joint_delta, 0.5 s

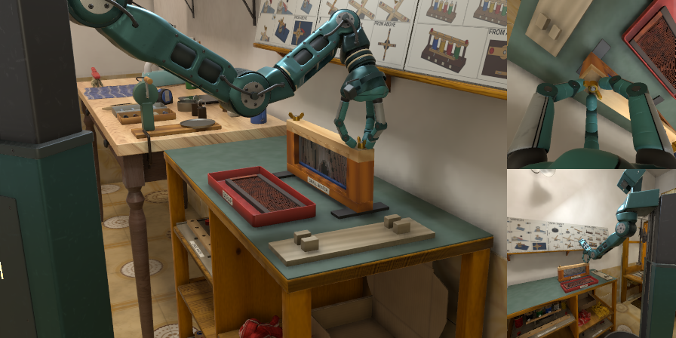R joints 35 49 73 -43 -111 -116, 476 -358 165, 0 0 -100, 49 87 0, 23, tips 0 -18 152, 19 11 152, -17 10 151. Torso joints 616. Base. Camera -703 -752 481, 83 47 -29, 48 -87 -3

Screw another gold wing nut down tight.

R500499499500497501525t500487500i509504500m489506501 B500500500
